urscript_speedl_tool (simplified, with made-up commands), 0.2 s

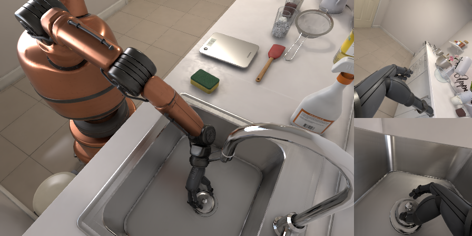R 79 741 206, 43 77 -47, -73 0 -68, 45, tips 13 12 105, 20 68 106, 5 72 105, -8 34 53. L -76 402 1225, 98 12 -16, -11 -33 -94, 81, tips 13 10 103, 18 -89 104, 3 -89 105, -11 -90 102. Camera 1506, -2 81 59, 100 2 0

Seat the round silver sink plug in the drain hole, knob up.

right: speedl(in_tool([0.070, -0.002, -0.121, 0.00, 0.00, 0.00]), a=5)
right: rq_move(115)
right: set_thumb([0.000, 0.000, 0.000])
right: set_index([0.000, 0.000, 0.000])
right: set_middle([0.000, -0.009, -0.002])
right: set_ring([0.000, -0.005, 0.006])
left: speedl(in_tool([0.000, 0.000, 0.000, 0.00, 0.00, 0.00]), a=5)
left: rq_move(0)
left: set_thumb([0.000, 0.000, 0.000])
left: set_index([0.000, 0.000, 0.000])
left: set_middle([0.000, 0.000, 0.000])
left: set_ring([0.000, 0.000, 0.000])
